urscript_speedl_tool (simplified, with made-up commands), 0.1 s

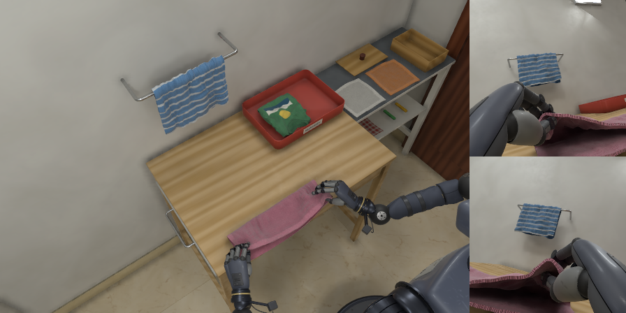R 202 1227 688, -88 41 23, -28 -85 44, 0, tips 18 52 119, 22 63 127, 4 56 124, -13 53 122, -28 55 110. L -58 1219 491, 18 40 90, 28 85 -43, 0, tips 20 -49 121, 23 -59 126, 5 -50 123, -13 -50 122, -27 -51 109. Base. Camera 2099, -7 81 58, 100 8 0

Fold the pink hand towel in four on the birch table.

right: speedl(in_tool([0.005, -0.027, -0.003, -0.17, 0.01, -0.08]), a=5)
right: rq_move(255)
right: set_thumb([0.000, 0.000, 0.000])
right: set_index([0.000, 0.000, 0.000])
right: set_middle([0.000, 0.000, 0.000])
right: set_ring([0.000, 0.000, 0.000])
right: set_little([0.000, 0.000, 0.000])
left: speedl(in_tool([-0.002, 0.048, -0.010, 0.15, -0.02, 0.12]), a=5)
left: rq_move(254)
left: set_thumb([0.000, 0.000, 0.000])
left: set_index([0.000, 0.000, 0.000])
left: set_middle([0.000, 0.000, 0.000])
left: set_ring([0.000, 0.000, 0.000])
left: set_little([0.000, 0.000, 0.000])
set_base([0.000, 0.000, 0.00])
